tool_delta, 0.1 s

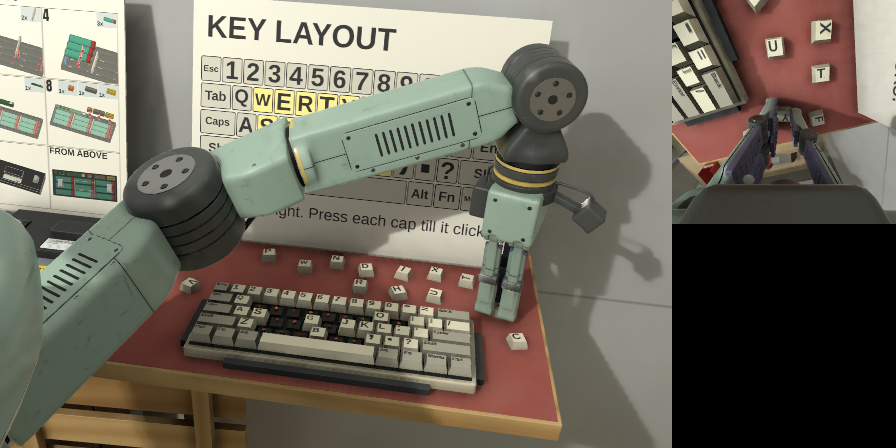R 203 449 621, 0 100 0, 44 0 90, 14. Camera 474, 2 50 86, 100 -4 0

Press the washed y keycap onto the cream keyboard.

R500500500500500500486
